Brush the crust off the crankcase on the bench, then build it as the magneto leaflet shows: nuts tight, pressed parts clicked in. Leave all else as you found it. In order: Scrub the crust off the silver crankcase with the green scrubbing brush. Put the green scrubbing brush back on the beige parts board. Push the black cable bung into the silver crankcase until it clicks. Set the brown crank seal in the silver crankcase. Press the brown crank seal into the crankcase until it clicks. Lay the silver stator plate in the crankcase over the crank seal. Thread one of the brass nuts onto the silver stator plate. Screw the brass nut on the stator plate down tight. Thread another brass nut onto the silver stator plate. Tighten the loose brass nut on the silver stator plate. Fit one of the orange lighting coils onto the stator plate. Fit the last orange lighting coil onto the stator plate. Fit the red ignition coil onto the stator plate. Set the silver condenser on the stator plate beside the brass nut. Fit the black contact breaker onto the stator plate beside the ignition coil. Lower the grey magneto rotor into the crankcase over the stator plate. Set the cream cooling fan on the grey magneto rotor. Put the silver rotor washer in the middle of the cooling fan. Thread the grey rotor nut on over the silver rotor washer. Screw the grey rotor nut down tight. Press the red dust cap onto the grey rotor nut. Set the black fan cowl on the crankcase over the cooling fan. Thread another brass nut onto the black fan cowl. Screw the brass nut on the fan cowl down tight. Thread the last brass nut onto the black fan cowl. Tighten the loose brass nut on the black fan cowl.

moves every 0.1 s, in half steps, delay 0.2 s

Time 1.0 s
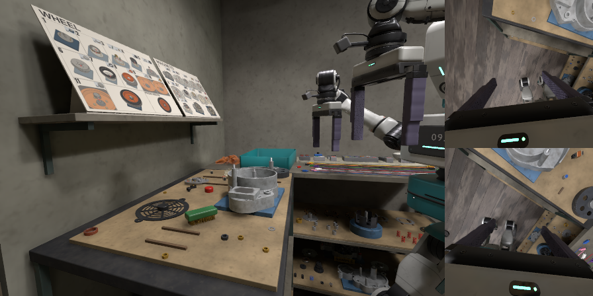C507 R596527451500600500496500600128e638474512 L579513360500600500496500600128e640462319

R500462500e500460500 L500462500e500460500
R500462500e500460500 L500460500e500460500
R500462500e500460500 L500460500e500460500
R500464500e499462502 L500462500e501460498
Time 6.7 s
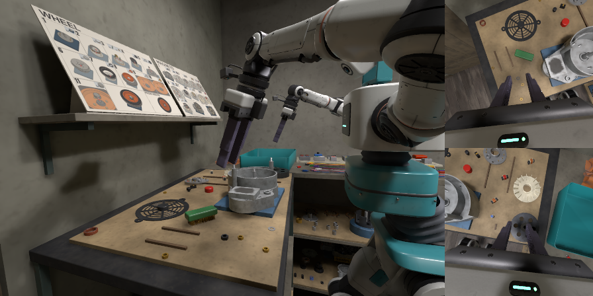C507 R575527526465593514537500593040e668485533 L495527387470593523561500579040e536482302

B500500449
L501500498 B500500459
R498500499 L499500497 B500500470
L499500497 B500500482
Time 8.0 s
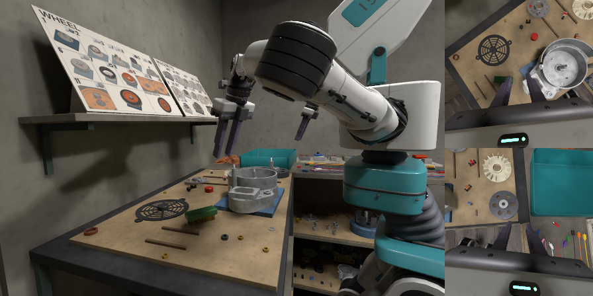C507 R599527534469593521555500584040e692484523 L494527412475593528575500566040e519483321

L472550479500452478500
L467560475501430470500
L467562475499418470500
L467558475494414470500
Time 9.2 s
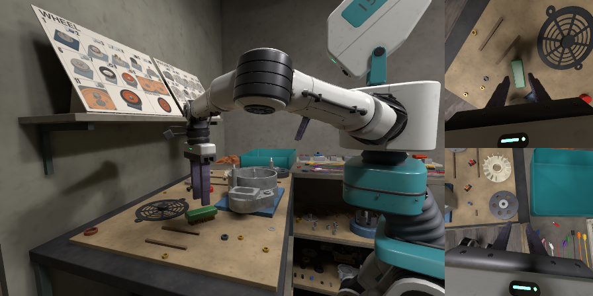C507 R599527534469593521555500584040e692484523 L477561399500600500449500586052e511487333

hold
hold
L500510500500502500500
L500520500
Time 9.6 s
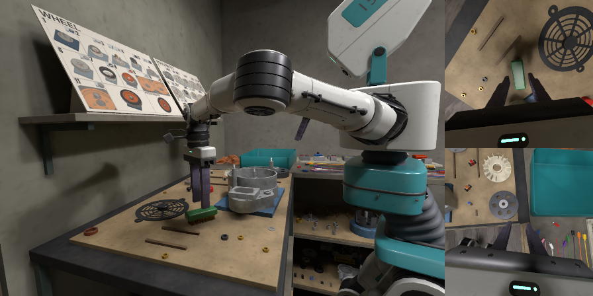C507 R599527534469593521555500584040e692484523 L477562399500600500449500586052e511487333

L500526500500502500500e496520499
L500528500e497522497
L501526498e499512497
L500520500e501502498
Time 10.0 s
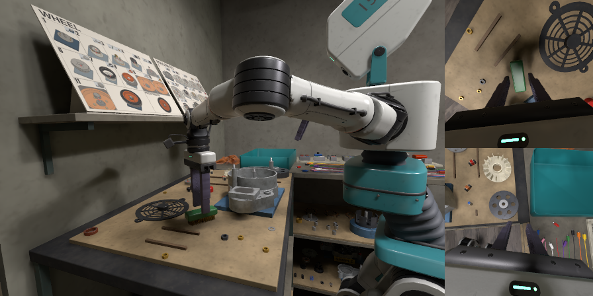C507 R599527534469593521555500584040e692484523 L477567399500600500450500587052e510490333

L500512500
L500504500500500500460
L500502500500500500460
L500502500500500500460
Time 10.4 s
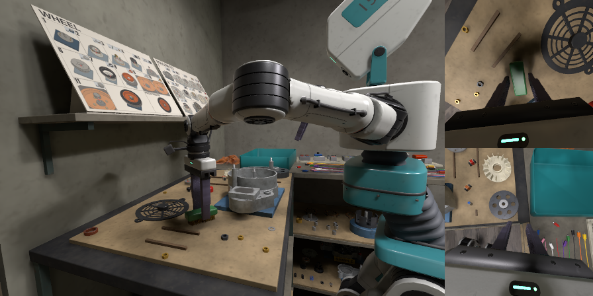C507 R599527534469593521555500584040e692484523 L477570399500600500450500587049e510491333

L500500500500500500463
L500498500
L500486500
L502466501
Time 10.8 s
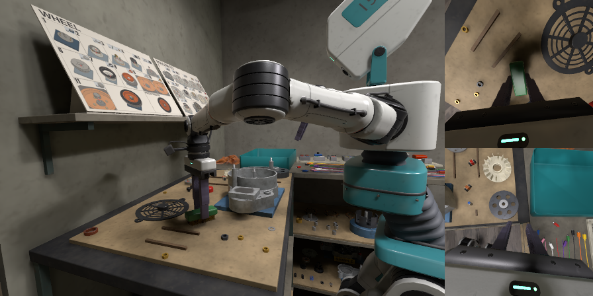C507 R599527534469593521555500584040e692484523 L477570399500600500450500587035e510491333

L507440503500504500500
L516420508500510500500
L537418516500530500500
L556426526500552500500
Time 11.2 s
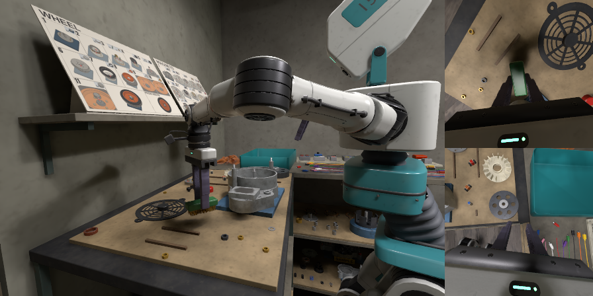C507 R599527534469593521555500584040e692484523 L480556401500600500456500590035e511488332

L573446532500568500500e503472510
L584466538498576499500e499476515
L588478540498576499500e494484521
L586486539501568498500e494482526
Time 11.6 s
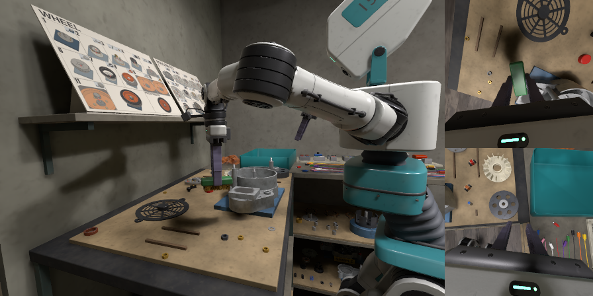C507 R599527534469593521555500584040e692484523 L497545408499600500508500600035e511483334

L571494532501550498500
L553502523501532498500
L531512514501516498500
L512518507501506498500
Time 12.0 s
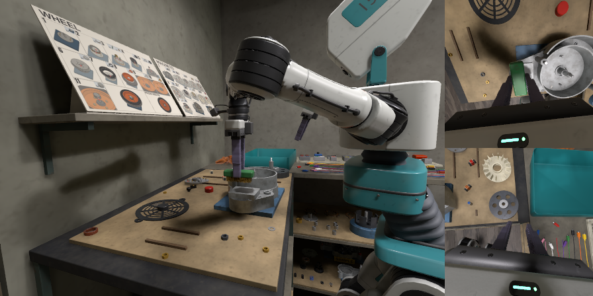C507 R599527534469593521555500584040e692484523 L510544414499600500539500592035e510480338

L504514501
hold
hold
hold
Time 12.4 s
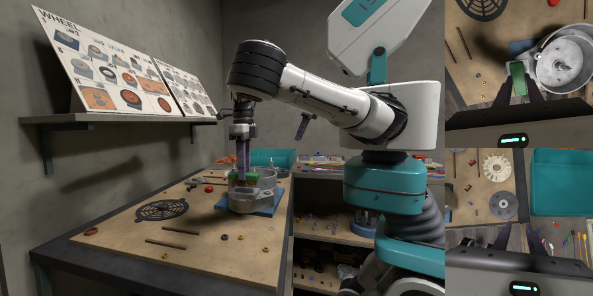C507 R599527534469593521555500584040e692484523 L512547414500600500542500591035e510481339

L504506491
L507514481
L511522476
L514524475
L513522483
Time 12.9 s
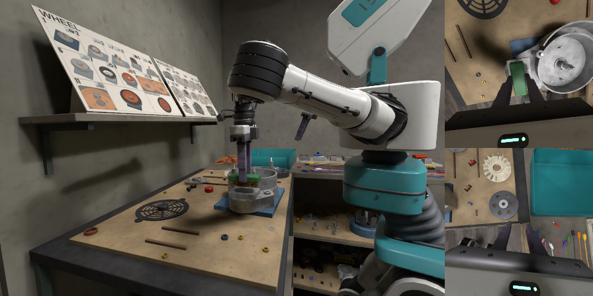C507 R599527534469593521555500584040e693484523 L513549412500600500542500591035e510483336

L507518492
L495510502
L482512508
L465510514
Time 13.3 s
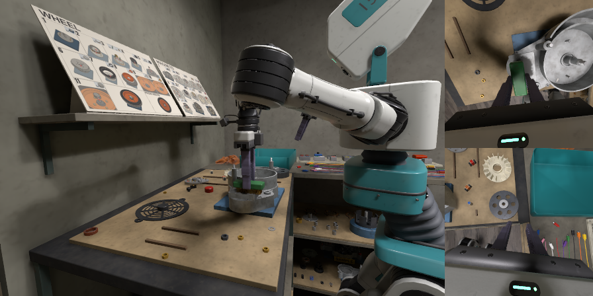C507 R599527534469593521555500584040e693484523 L515552409500600500542500591035e511485334

L456510520
L461510519
L473510513e497494514
L496510505
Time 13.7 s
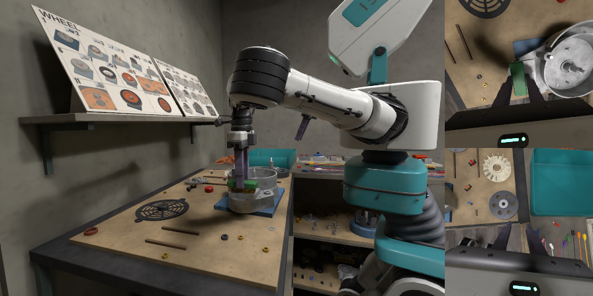C507 R599527534469593521555500584040e693484523 L508552412500600500542500591035e509484338

L516510498
L535510488
L545510483
L542510484
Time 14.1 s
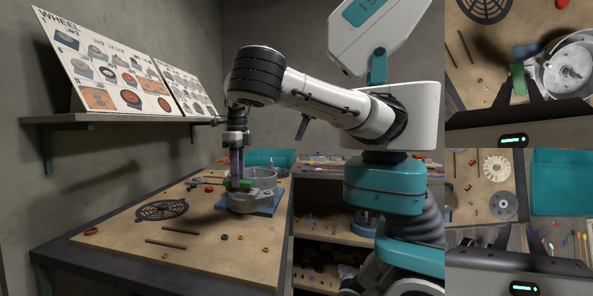C507 R599527534469593521555500584040e692484523 L508552413500600500542500591035e510484337

L530510490
L508510501
L488510510
L469510518
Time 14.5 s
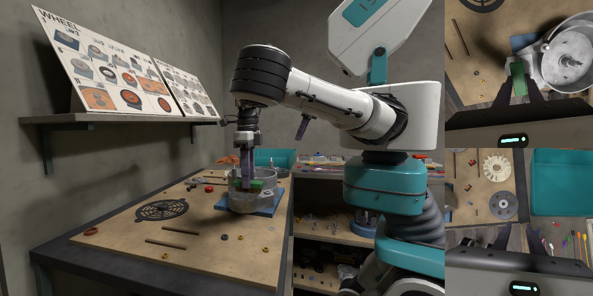C507 R599527534469593521555500584040e692484523 L515552411500600500542500591035e510484336

L457510522
L462510522
L475510516
L496510505e500494506
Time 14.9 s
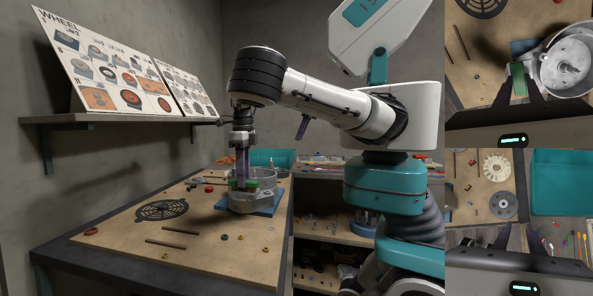C507 R599527534469593521555500584040e692484523 L509552415500600500542500591035e509483340

L517510496
L537510488
L545510483
L540510485
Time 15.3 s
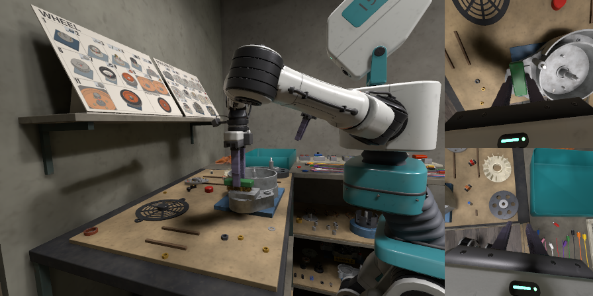C507 R599527534469593521555500584040e692484523 L509552415500600500542500591035e509482340

L530510490
L508510501
L488510510
L469510520
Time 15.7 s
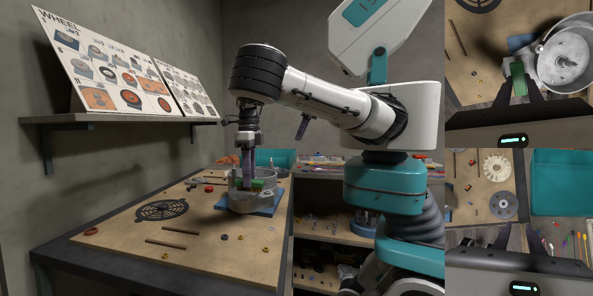C507 R599527534469593521555500584040e692484523 L516552413500600500542500591035e509483338

L457510522
L462510520
L475510516
L495510507
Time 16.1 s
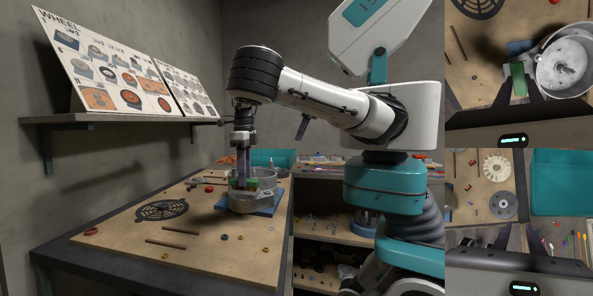C507 R599527534469593521555500584040e692484523 L510552417500600500542500591035e508482342

L517510496e502496494
L535510488
L545510483
L540510485
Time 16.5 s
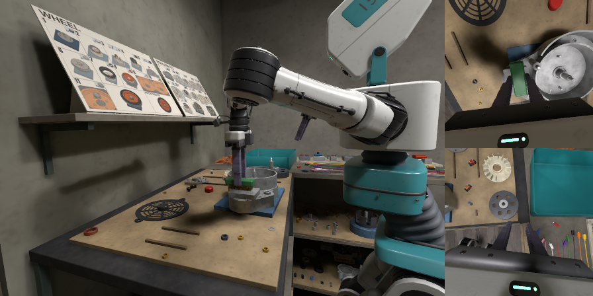C507 R599527534469593521555500584040e692484523 L511552417500600500542500591035e508481342

L530510490
L509510499
L488510508
L468510518
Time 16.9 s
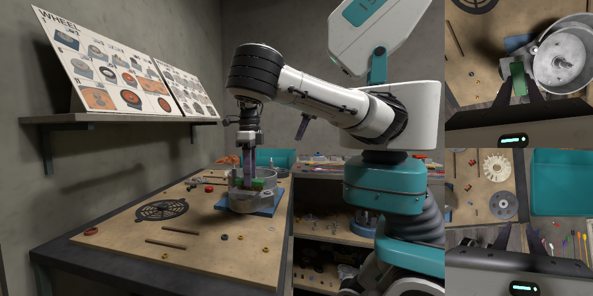C507 R599527534469593521555500584040e693484523 L517552415500600500542500591035e509482341

L455510521
L461510517
L472510511
L483504506
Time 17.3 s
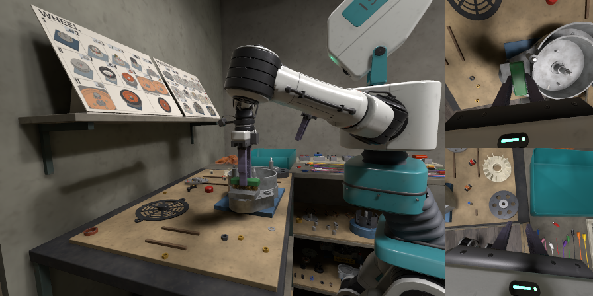C507 R599527534469593521555500584040e693484523 L510552419500600500542500591035e508482344

L491496501
L496484499500498500500e504488500
L491472495500494500500
L475476482500482500500
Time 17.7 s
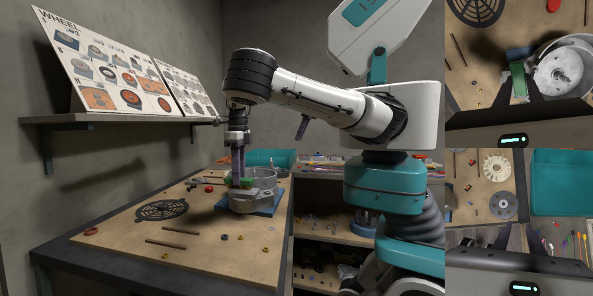C507 R599527534469593521555500584040e692484523 L507551420500600500541500591035e508481345

L458484471500472500500
L467492479500480500500
hold
hold
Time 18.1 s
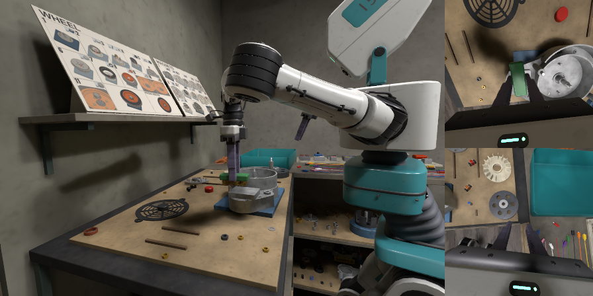C507 R599527534469593521554500584040e692484523 L501547415501600501527499596035e509481340

hold
L464496476500466500500
L431494452500430500500
L419502443500420500500e511510466
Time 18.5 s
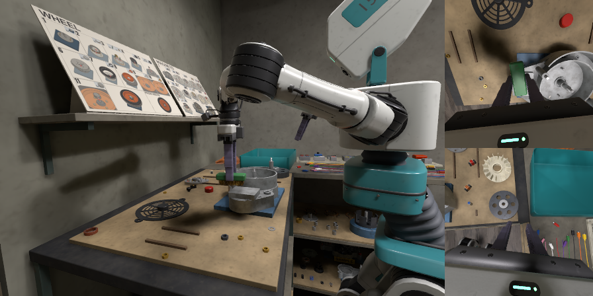C507 R599527534469593521555500584040e692484523 L500547415500600500524500597035e509482339

L423514445500422500500e508512473
L434538455499434502500e503520480
L450562464499452502500e501522487
L468572477499474502500
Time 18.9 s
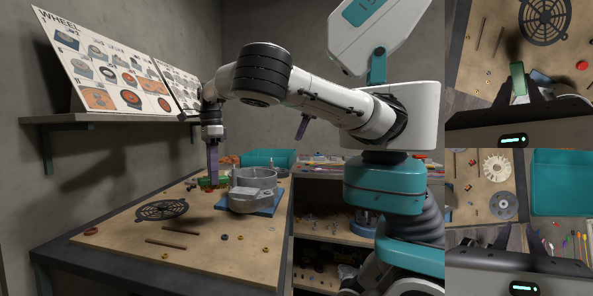C507 R599527534469593521555500584040e693484523 L481550402501600500461500592035e511485333

L486568492
L496552499
L500532500
L502522501
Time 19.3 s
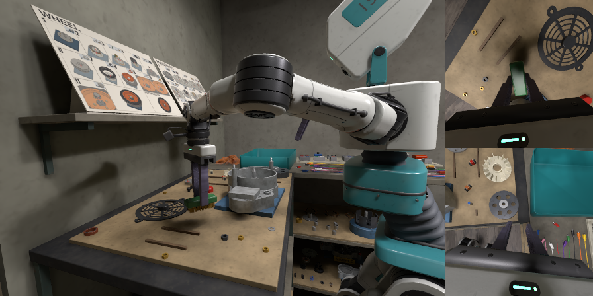C507 R599527534469593521555500584040e693484523 L477564399500600500450500587035e510490332

L500518500
L500516500
L500514500
L500510500
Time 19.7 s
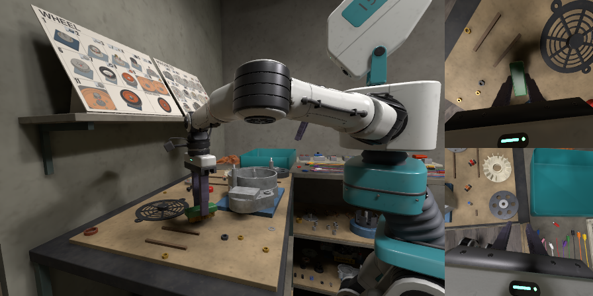C507 R599527534469593521555500584040e692484523 L477569399500600500450500587035e510491332

hold
hold
L500502500500500500513
hold
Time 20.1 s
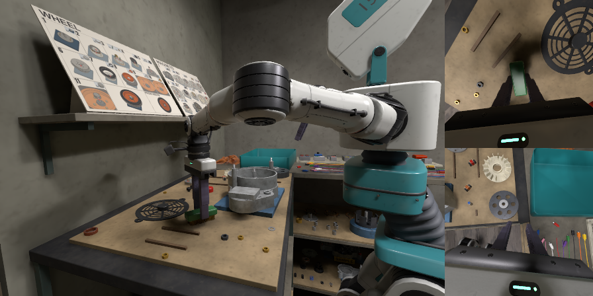C507 R599527534469593521555500584040e692484523 L477570399500600500450500587035e510491333

hold
hold
L500490500
L499474502
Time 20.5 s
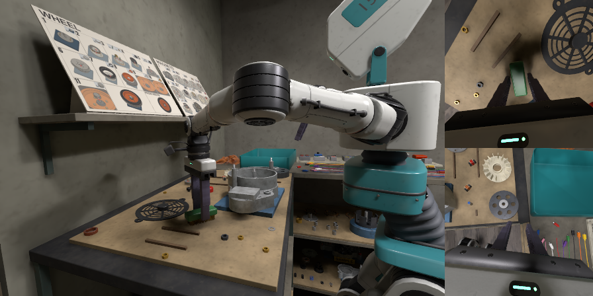C507 R599527534469593521555500584040e692484523 L477571399500600500450500587048e510491333

L495464518502504501500
L488462543503514503500
L481472568503524508500e485472550
L473488588504534512500
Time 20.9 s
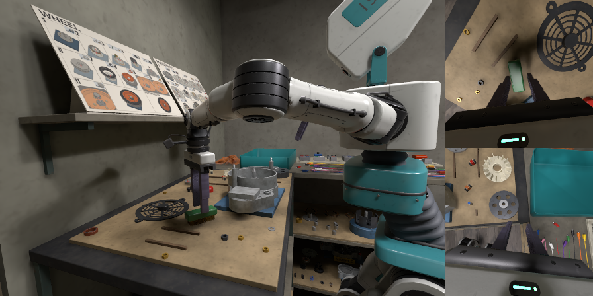C507 R599527534469593521555500584040e692484523 L475563406498600502457497590048e509489335

L467496603507544515484
L467498607508552518500
L466498607507554522500
L466498607505556526500
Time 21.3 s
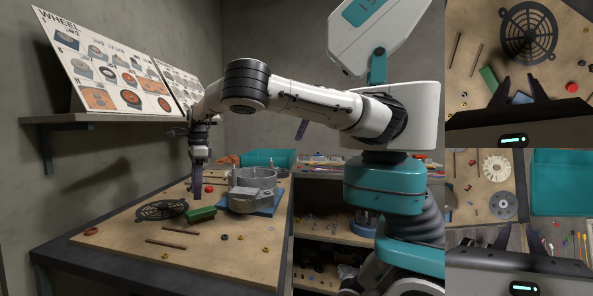C507 R599527534469593521555500584040e692484523 L469562425490599507486491599048e505486351

L466498607503556527500
L466496607501554526500e499498577
L466496607499550525500
L466498605499546525500
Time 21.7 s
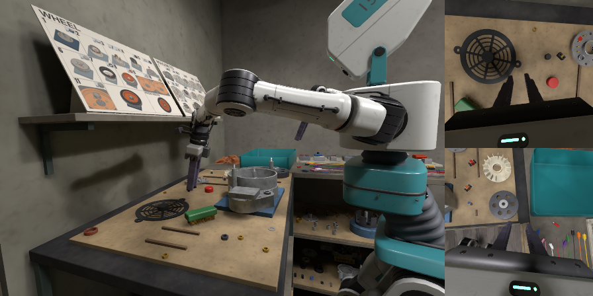C507 R599527534469593521555500584040e692484523 L462561449477596516529491595032e504486368

L470500596498536521500
L476504579499526515500
L484512554500516511500
L490520526
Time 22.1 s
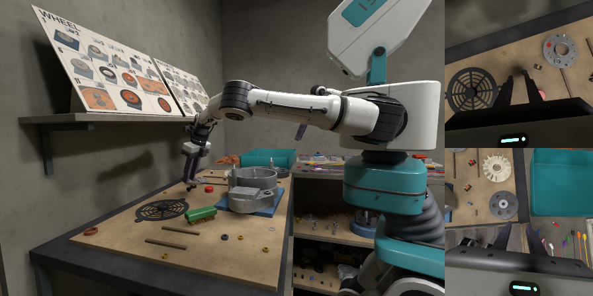C507 R599527534469593521555500584040e692484523 L456562471468592523557499582032e506489386

L495518507501502503500
hold
hold
hold
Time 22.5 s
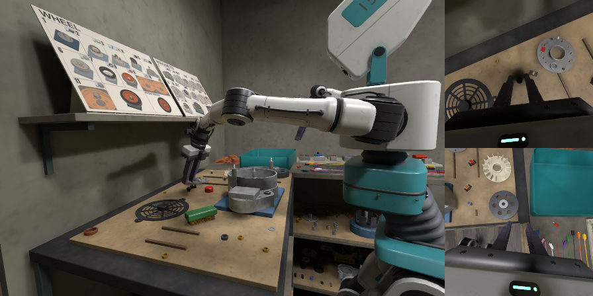C507 R599527534469593521555500584040e692484523 L455565473467591524558500581032e506491389

L497512501
L497526501
L499530502
L500526500
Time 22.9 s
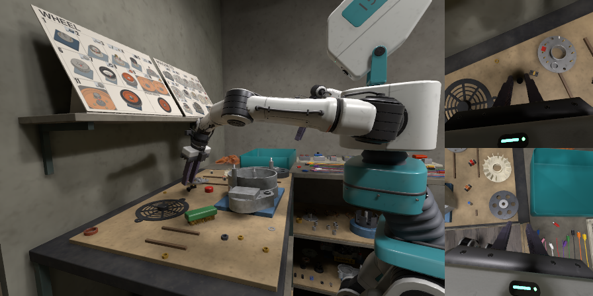C507 R599527534469593521555500584040e693484523 L455568473467591524558500581032e506493389

L500516500
L500506500500500500468
hold
L500500500
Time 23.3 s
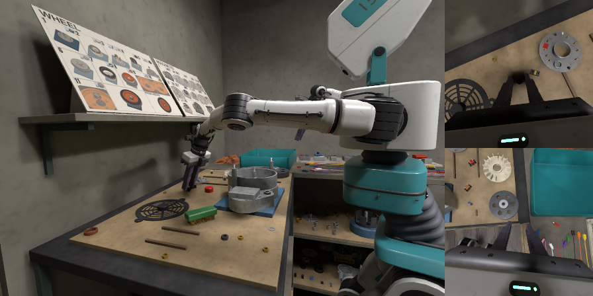C507 R599527534469593521555500584040e692484523 L455571473467591524558500581032e506494389

hold
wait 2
L500498500
L504484500
L512468496
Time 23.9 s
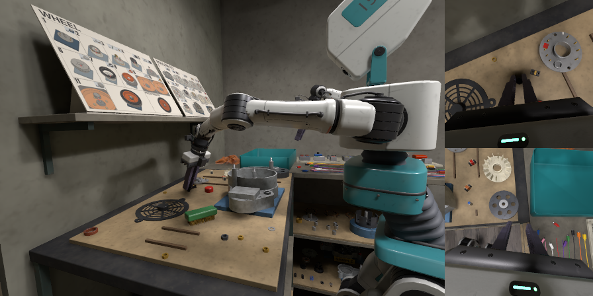C507 R599527534469593521555500584040e692484523 L455571473467591524558500581018e506494389

L535454486
L561446476500498500500
L577442472501492496500e501446453
L583442468502482490500e506446462
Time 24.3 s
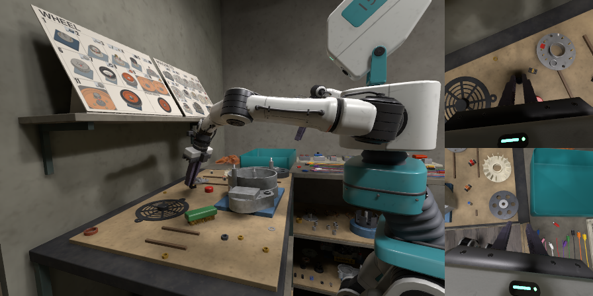C507 R599527534469593521555500584040e692484523 L460563471467591524558500581018e506487383

L586444464503458480500
L586446464504436472500
L583448468504424467500
L578452470501418468500
